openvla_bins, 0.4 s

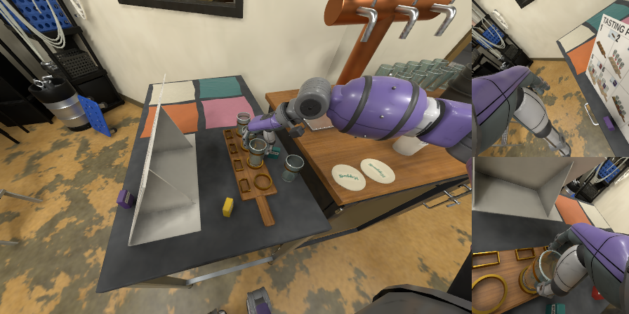R 70 -31 518, 0 65 76, -87 -38 32, 49, tips 15 13 125, 24 77 126, 6 77 125, -10 43 56. L -408 -37 219, 0 64 77, 34 72 -60, 96, tips 15 12 123, 21 -106 124, 4 -106 125, -13 -107 122. Base. Head -20 50. Camera 1327, 0 -64 -77

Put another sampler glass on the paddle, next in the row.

128 133 134 128 128 128 90 128 128 128 128 128 128 128 128 128 128 128 128 128 128 128 128 128 128 255 128 128 128 128 128 128 128 128 128 128 128 128 128 128 128 128 128
